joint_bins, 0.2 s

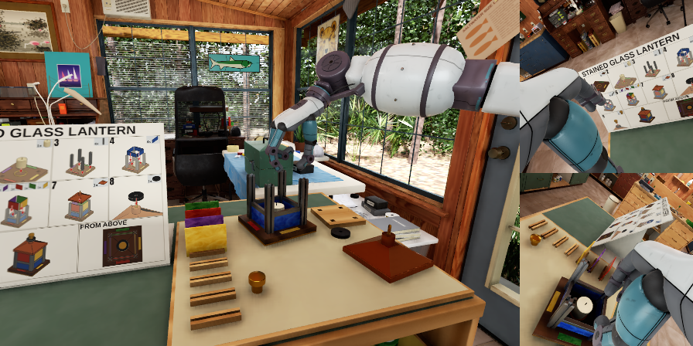R joints -33 120 77 75 134 -78 -63, 799 -403 159, 2 6 -100, 24 97 6, 21, tips 24 31 144, 25 90 149, 7 55 110. L joints 144 45 -69 103 78 -100 55, 740 171 348, 0 0 -100, -100 0 0, 119, tips 22 14 152, 30 -130 154, 6 -130 154. Torso joints 277. Base. Camera 319 20 311, 79 -55 -26, -57 -82 0

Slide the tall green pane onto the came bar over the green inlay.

128 128 128 128 128 128 128 236 128 108 129 132 145 128 130 164 145 128 128 128 128 128 128 128 255 128 128 128 128 128 128 128 128 128 128 128 128 128
